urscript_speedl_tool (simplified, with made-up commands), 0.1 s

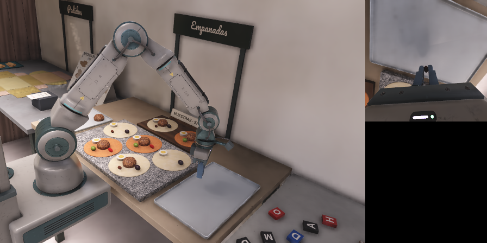R 119 603 861, -1 100 0, -29 0 -96, 11. Base. Camera 1489, 4 42 91, 100 -9 0

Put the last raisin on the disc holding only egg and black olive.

speedl(in_tool([-0.204, -0.062, 0.005, 0.01, 0.01, 0.49]), a=5)
rq_move(232)
set_base([0.000, 0.000, 0.00])
